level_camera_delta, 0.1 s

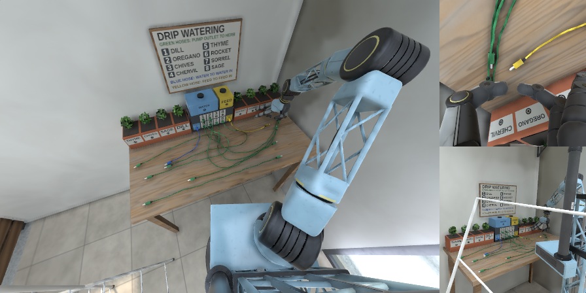R 382 729 793, -7 98 20, -97 -11 22, 16, tips 0 -21 158, 30 122 159, 0 18 160, -30 123 159. Base. Head -2 54. Camera 1605, 0 81 59, 100 0 0

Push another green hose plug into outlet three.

R550518522501507496499t500500500i500503497m500500500r500502498 B500500500
